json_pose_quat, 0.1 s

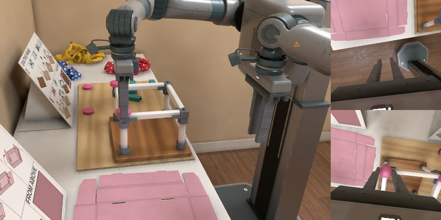R 621 197 185, 0 0 -100, -3 -100 0, 44. L 313 450 221, 0 0 -100, -2 -100 0, 31. Base. Camera 714 1100 640, -21 -87 -45, -97 22 4
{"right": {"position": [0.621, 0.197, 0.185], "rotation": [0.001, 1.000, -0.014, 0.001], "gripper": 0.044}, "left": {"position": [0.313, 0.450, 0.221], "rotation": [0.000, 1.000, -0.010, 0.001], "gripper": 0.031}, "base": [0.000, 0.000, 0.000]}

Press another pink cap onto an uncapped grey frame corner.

{"right": {"position": [0.621, 0.198, 0.185], "gripper": 0.034}}
